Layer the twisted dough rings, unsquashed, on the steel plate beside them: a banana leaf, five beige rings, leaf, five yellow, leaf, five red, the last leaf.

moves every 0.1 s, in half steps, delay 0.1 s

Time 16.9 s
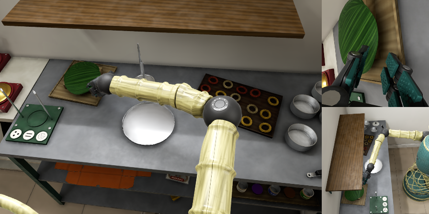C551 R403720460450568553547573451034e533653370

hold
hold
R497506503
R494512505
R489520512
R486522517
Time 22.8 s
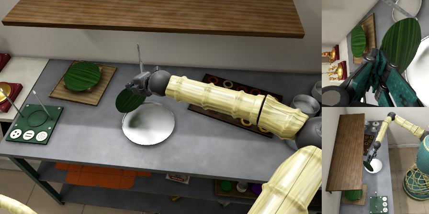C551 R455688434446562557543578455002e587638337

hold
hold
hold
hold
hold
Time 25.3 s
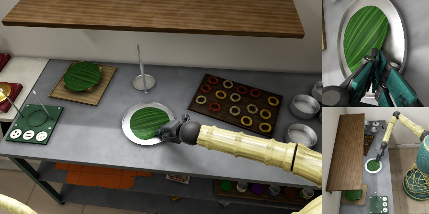C551 R484730404451571551549570448002e610656314

hold
R498498501
hold
hold
hold
R503498497
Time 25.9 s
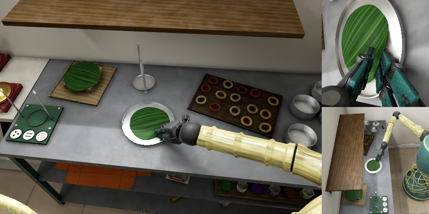C551 R484730404452572550550570448014e610656314

R508496491
R517488483
R524476479499500498500e519492466
R532466491497500497500e517484467
R539462509493500495500e511476475
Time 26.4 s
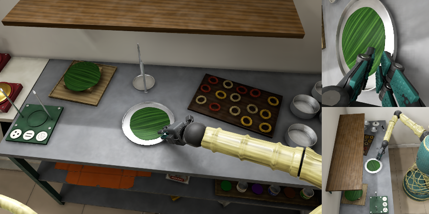C551 R489727400452572550550569448014e613655309

R547468525491500492500e504470486
R558484538488502489500
R571494547487502488500
R581500552486502486500
R586500556484502484500e494488508
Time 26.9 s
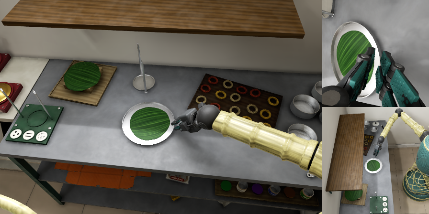C551 R505722409459581543555559441014e614648305

R587498560483502483500e490492516
R587500560483502483500
R587500560483502483500
R589500559483502483500
R587500557483502483540e477494535
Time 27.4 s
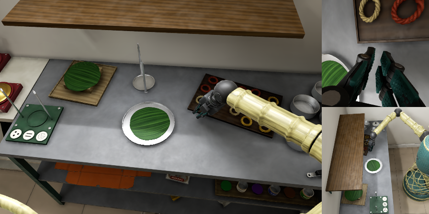C551 R529722425472591529561541432014e611645309

R589500559483502483540e476498536
R589502559483502483540e469496544
R589500559485502482528
R586500559485502482500
R585502557486502483500
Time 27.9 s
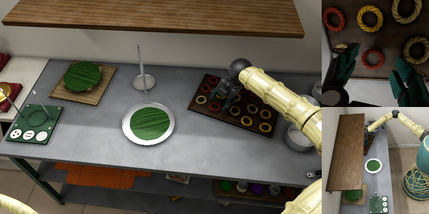C551 R553722441485598514565520427067e604644320

R583504555486502483500e456504553
R574504548487502485500e457510552
R559504539488502486500e459508545
R544500531493502488500
R531500521495502491500
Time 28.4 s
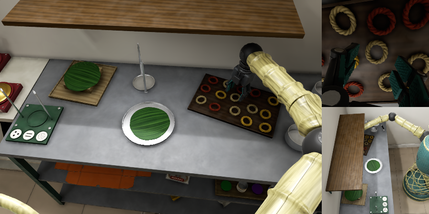C551 R572723453496600502566504425067e593644334

R517500511
hold
R500500500
hold
R497500500500500497494
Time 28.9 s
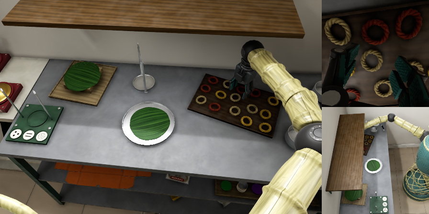C551 R576723455499600500565501424067e589645337

R494502500
R493506498
R494514500
R497522500
R497528500
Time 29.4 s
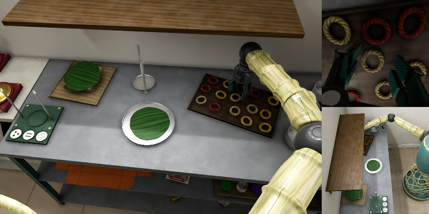C551 R575725455500600500565500424061e589645338

R499526498
R500518500
R500508500
hold
R499500498
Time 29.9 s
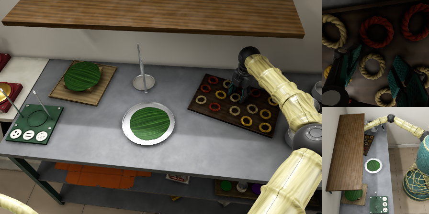C551 R575730455500600500565500424061e589647338

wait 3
R497502500
R497506500e501510502
R500508500
R500508500
R500504500
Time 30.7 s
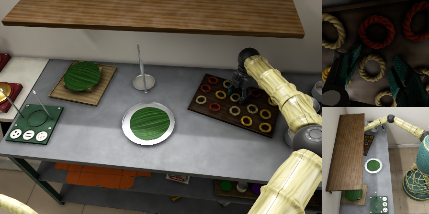C551 R575732455500600500565500424061e589649338

R499498498
hold
hold
hold
hold
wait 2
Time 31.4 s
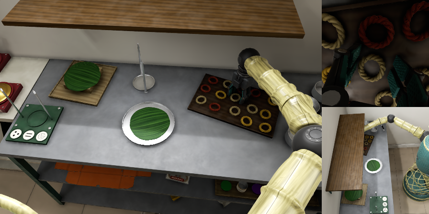C551 R575732455500600500565500424061e589649338

R498494501500498500500
R498492501500498500485
R497492500
hold
hold
hold
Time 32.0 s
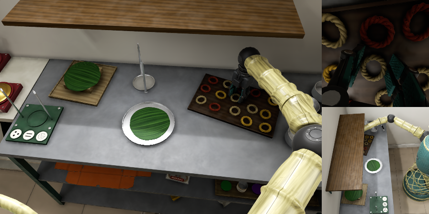C551 R575731455500600500566500425049e589648338

hold
hold
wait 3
R497498500
hold
hold
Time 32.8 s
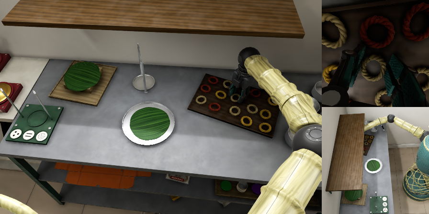C551 R575731455500600500566500425047e589648338

hold
R499490498
R499478498
R497468500
R493464498
R478468495
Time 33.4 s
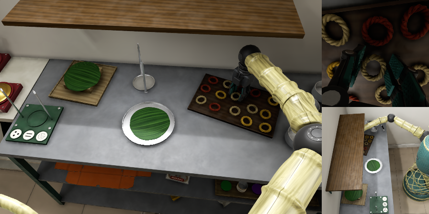C551 R574727455500600500566500425047e589646338

R460474489e502486496
R439486483e502490496
R425494482e499490498
R410498477
R397498474
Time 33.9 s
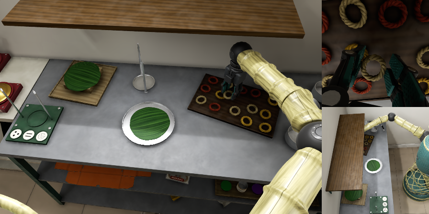C551 R562722452500600500566500425047e589642337

R392498474498500501500e485486510
R392500474e482488513
R393500472e480488514
R393498472e477488516
R392498474e473490520
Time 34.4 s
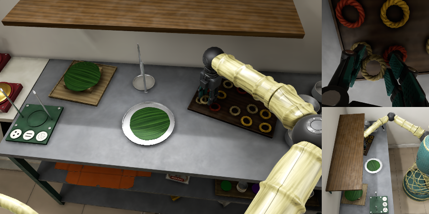C551 R534722445500600500566500425047e585637339

R390500472e467486523
R390500472e464488525
R392500474e461486525
R392500474e458488528
R393500472e455488527
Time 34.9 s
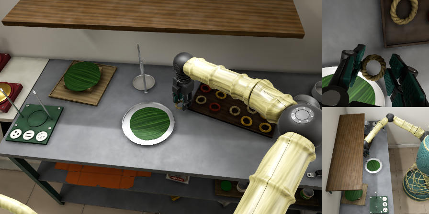C551 R505722438500600500566500425047e576634346

R393498472e452488527
R393500472e449492530
R394502474e446494529
R398504476e445494528
R410508477e448496525
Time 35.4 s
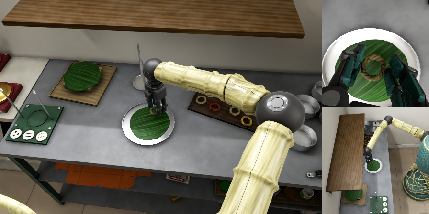C551 R476722431500600500566500425047e562631354

R424510481e454500523
R443512485e467504517
R461508491e478504511
R481502495
R495500497
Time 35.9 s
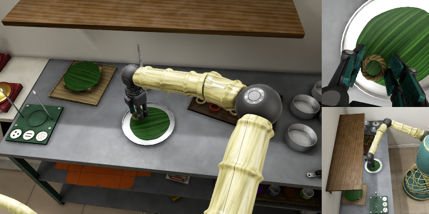C551 R457725426500600500566500425047e551630359

hold
hold
hold
hold
R498504501
R500512503
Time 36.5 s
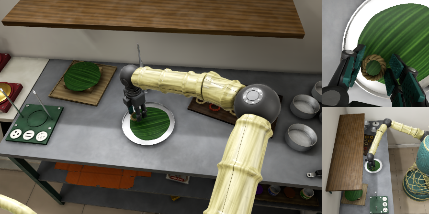C551 R457725426500600500566500425047e550631359

R500526503
R500534500
R500528500e500518506
R498514501500500500513
R500506500
